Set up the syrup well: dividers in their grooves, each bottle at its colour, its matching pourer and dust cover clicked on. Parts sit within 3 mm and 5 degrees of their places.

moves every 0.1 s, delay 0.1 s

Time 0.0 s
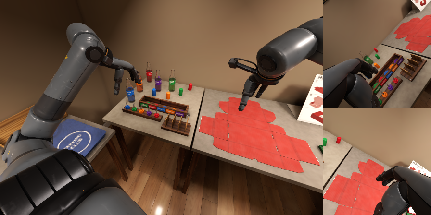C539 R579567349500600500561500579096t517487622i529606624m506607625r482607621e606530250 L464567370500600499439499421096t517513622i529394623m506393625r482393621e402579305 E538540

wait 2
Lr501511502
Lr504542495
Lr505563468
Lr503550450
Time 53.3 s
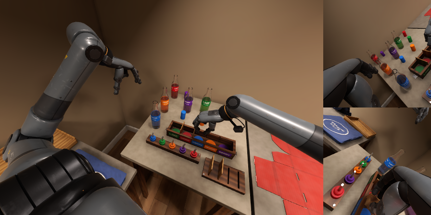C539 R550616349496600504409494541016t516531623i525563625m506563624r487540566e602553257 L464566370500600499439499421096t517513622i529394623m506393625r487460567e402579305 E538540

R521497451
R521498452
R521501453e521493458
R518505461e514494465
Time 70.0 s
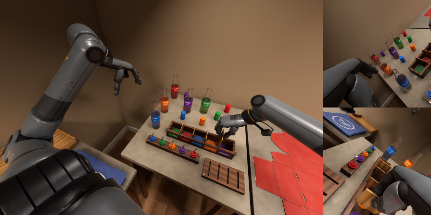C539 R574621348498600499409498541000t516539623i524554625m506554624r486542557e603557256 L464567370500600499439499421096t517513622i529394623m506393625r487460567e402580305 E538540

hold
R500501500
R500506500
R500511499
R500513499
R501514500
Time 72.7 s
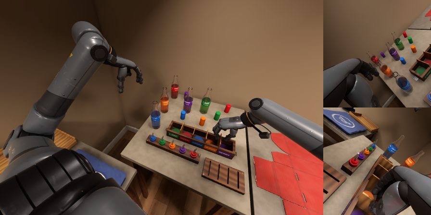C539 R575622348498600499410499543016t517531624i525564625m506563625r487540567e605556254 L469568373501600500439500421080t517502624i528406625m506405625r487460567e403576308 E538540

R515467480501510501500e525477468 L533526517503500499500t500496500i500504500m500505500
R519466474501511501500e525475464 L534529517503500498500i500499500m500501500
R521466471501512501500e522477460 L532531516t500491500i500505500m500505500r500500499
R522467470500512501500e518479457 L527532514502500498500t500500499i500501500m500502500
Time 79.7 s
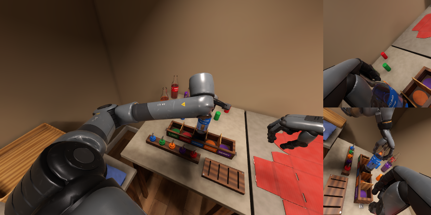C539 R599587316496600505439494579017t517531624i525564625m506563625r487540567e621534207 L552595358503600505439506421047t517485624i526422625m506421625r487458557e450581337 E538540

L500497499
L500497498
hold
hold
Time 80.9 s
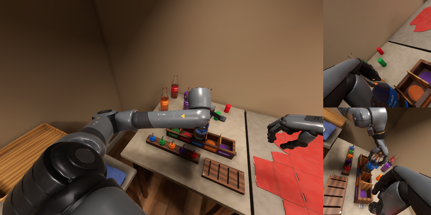C539 R599587316496600505439494579017t517531624i525564625m506563625r487540567e621534207 L552609357502600504439505421047t517485624i526422625m506421625r487458557e448586334 E538540

L499513499e496502498
L500505500e498499500
Le500499501
hold
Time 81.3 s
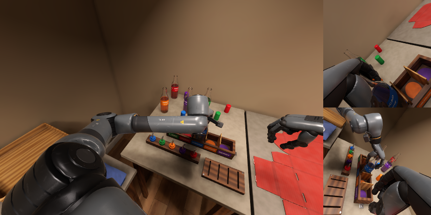C539 R599587316496600505439494579017t517531624i525564625m506563625r487540567e621534208 L552615357502600504439505421047t517485624i526422625m506421625r487458557e447587333 E538540

hold
hold
hold
L499499499
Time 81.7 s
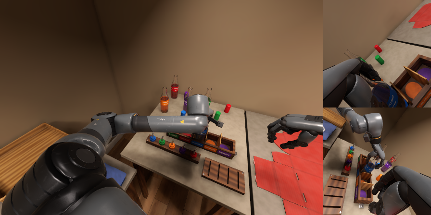C539 R599586316496600505439494579017t517531624i525564625m506563625r487540567e621534208 L552614357502600504439505421047t517485624i526422625m506421625r487458557e447587333 E538540

L499502499t502478496i499512498m500512497r500499500
L499502499t501492499i500504499m500504499r500499500
L500501499t500501500i500499500m500499500r500501500
Lt500501500r500501500
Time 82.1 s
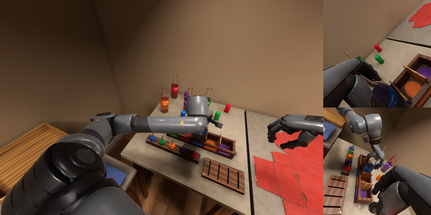C539 R599586316496600505439493579017t517531624i525564625m506563625r487540567e621534208 L552615357502600505439505421050t517487624i526421624m506420625r486457557e446588333 E538540

Lt500501500i500498500m500498500
Lt500501500i500498500m500498500
Lt500505500i501494500m500494500r500500502
Lt500508500i501493500m500493500r500501505
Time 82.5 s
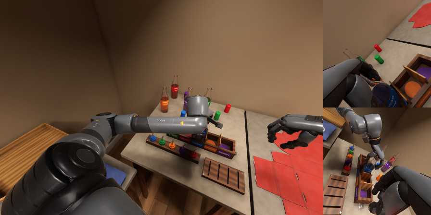C539 R599586316496600505439493579017t517531624i525564625m506563625r487540567e622534208 L552615357502600505439505421056t517490624i527418625m506417625r487458557e446588333 E538540

Lt500505500m500496500r500502506
Lt500501500i500498500r500501506
Lr500500505
L499500501r500500503
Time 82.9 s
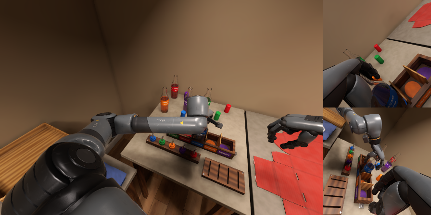C539 R599586316496600505439493579017t517531624i525564625m506563625r487540567e622534208 L552615357502600505439505421065t517494624i527413625m506413625r487460565e446588333 E538540

Lr500500502
hold
hold
L500491500
L500481499
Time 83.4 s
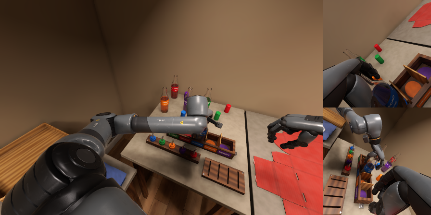C539 R599586316496600505439493579017t517531624i525564625m506563625r487540567e622534208 L552615358502600504439505421065t517494624i527413625m506413625r487460567e446587333 E538540

L500473499
L500468500
L500466500
L501467500
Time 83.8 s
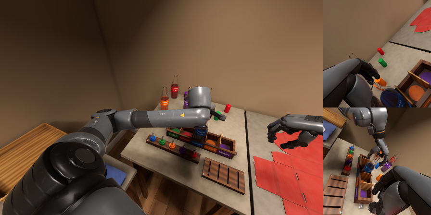C539 R599586316496600505439493579017t517531624i525564625m506563625r487540567e622534208 L552604358502600505439505421064t517494624i527413625m506413625r487460567e448584335 E538540

L502470505
L504473512
L510478526e512485508
L515484538
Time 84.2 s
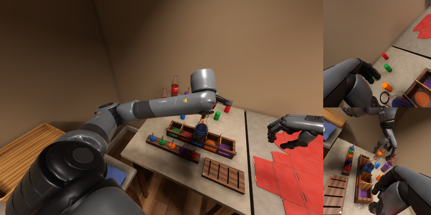C539 R599586316496600505439493579017t517531624i525564625m506563625r487540567e622534208 L553590362502600505439505421064t517494624i527413625m506413625r487460567e454578339 E538540

L517490545500500499500
L517494548
L517497549
L518499549
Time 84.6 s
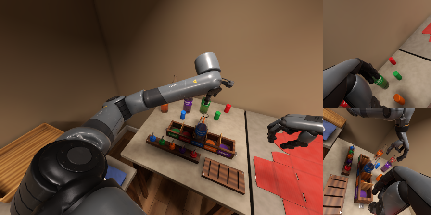C539 R599586316496600505439494579017t517531624i525564625m506563625r487540567e621534208 L560586379502600504439505421064t517494624i527413625m506413625r487460567e461574341 E538540

L518500548
L518502548
L518504548501500499500
L517506547
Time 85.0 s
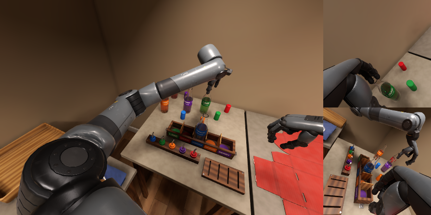C539 R599586316496600505439494579017t517531624i525564625m506563625r487540567e622534208 L568586401502600504439504421064t517494624i527413625m506413625r487460567e474568342 E538540

L514509539
L511512529501499499500
L506515516
L502515506
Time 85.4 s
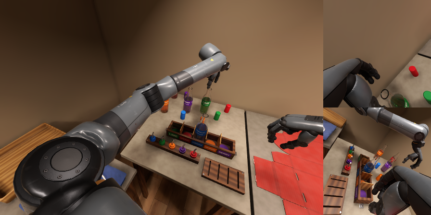C539 R599586316496600505439494579017t517531624i525564625m506563625r487540567e621534208 L574589418503600503439505421064t517494624i527413625m506413625r487460567e490560339 E538540

L500510502
L499504501
hold
hold
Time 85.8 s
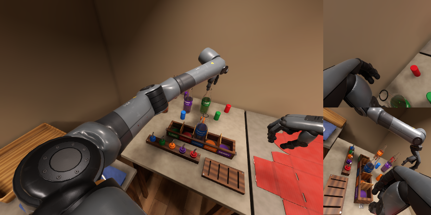C539 R599586316496600505439494579017t517531624i525564625m506563625r487540567e622534208 L575594419503600504440505420064t517494624i527413625m506413625r487460567e492561338 E538540

hold
L500508500
L500517500
L501527500
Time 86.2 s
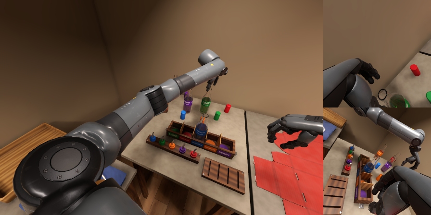C539 R599586316496600505439493579017t517531624i525564625m506563625r487540567e622534208 L574597419503600504440505420064t517494624i527413625m506413625r487460567e492563338 E538540

L501534501
L501538500
L500535500
L500527500
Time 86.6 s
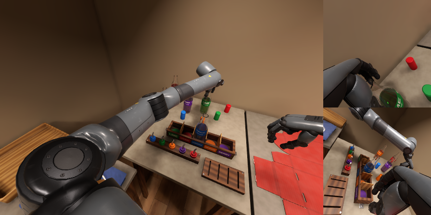C539 R599586316496600505439493579017t517531624i525564625m506563625r487540567e621534208 L575613419503600504440505420064t517494624i527413625m506413625r487460567e493569336 E538540

L500517500
L500508499
hold
L499500500
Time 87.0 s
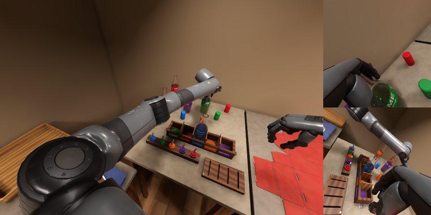C539 R599586316496600505439493579017t517531624i525564625m506563625r487540567e621534208 L575618419504600504440506420064t517494624i527413625m506413625r487460567e494570335 E538540

Lt500497500i500503500m500503500
Lt500495500i500505500m500505500
Li500505500m500505500
Lt500496500i500505500m500505500
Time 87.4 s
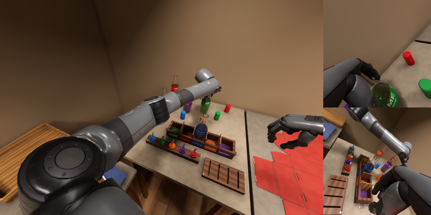C539 R599586316496600505439493579017t517531624i525564625m506563625r487540567e622534208 L575618419504600504440506420058t517491624i527417625m506417625r487460567e494570335 E538540

Lt500496500i500505500m500505500
Lt500496500i500505500m500501500
Lt500496500i500505500m500499500
Lt500491499m500505499r500500499
